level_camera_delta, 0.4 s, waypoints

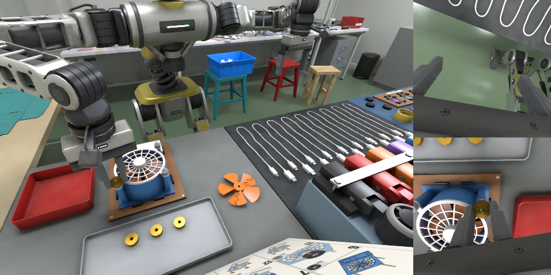R -194 329 289, -1 100 0, -84 0 -55, 22. L 319 251 763, 0 100 0, -88 0 -47, 110. Base. Camera 1223, 0 60 80, 100 0 0

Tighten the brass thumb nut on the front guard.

R500499500499607500478 L499501500 B499500500
